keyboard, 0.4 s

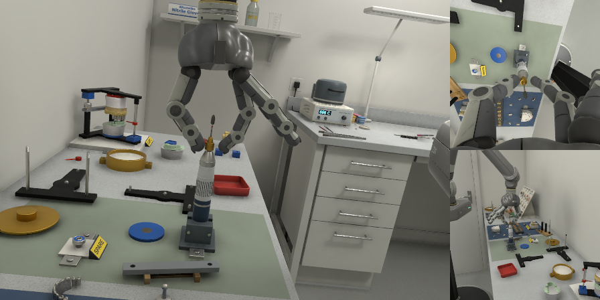R -3 139 568, 8 100 1, 99 -8 12, 21, tips 0 -23 176, 30 124 157, 0 22 178, -30 124 157. Camera 1181, 4 26 96, 99 -13 0

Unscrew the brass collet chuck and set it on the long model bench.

> x10 thumb 0 5 0 middle 0 -5 0
